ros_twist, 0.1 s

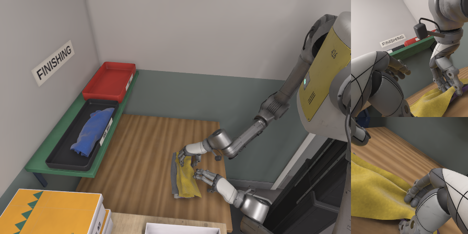R 472 40 23, 13 11 -99, 96 22 15, 36, tips 14 24 134, 25 77 136, 7 76 135, -11 78 131. L 369 139 81, 77 -22 -59, -60 6 -80, 99, tips 9 7 134, 25 -109 135, 7 -109 135, -12 -109 131. Base. Camera 363 647 885, 22 -71 -66, -94 -33 4

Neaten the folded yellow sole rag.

right_twist: {linear: {x: 0.003, y: -0.003, z: -0.002}, angular: {x: -0.03, y: 0.02, z: 0.00}}
right_gripper: {position: 0.036}
right_thumb: {thumb_x: 0.000, thumb_y: 0.000, thumb_z: 0.000}
right_index: {index_x: 0.000, index_y: 0.000, index_z: 0.000}
right_middle: {middle_x: 0.000, middle_y: 0.000, middle_z: 0.000}
right_ring: {ring_x: 0.000, ring_y: 0.000, ring_z: 0.000}
left_twist: {linear: {x: 0.000, y: 0.000, z: 0.000}, angular: {x: 0.00, y: 0.00, z: 0.00}}
left_gripper: {position: 0.099}
left_thumb: {thumb_x: 0.000, thumb_y: 0.000, thumb_z: 0.000}
left_index: {index_x: 0.000, index_y: 0.000, index_z: 0.000}
left_middle: {middle_x: 0.000, middle_y: 0.000, middle_z: 0.000}
left_ring: {ring_x: 0.000, ring_y: 0.000, ring_z: 0.000}
cmd_vel: {linear: {x: 0.000, y: 0.000}, angular: {z: 0.00}}
